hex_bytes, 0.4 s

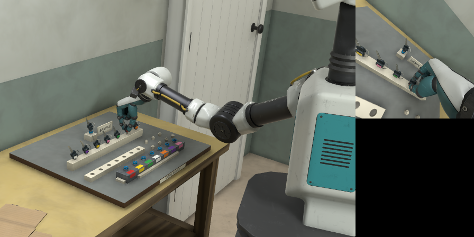R -115 700 1612, 0 100 0, -85 0 53, 0, tips 15 36 124, 16 56 126, 6 44 72, -10 40 63, -21 39 57. Base. Camera 773, 3 38 93, 100 -9 0

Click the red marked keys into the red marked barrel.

82576D65D80480281DFFF8008008008077F17FD8018027CD8017FE7D67FF8067DC800800800
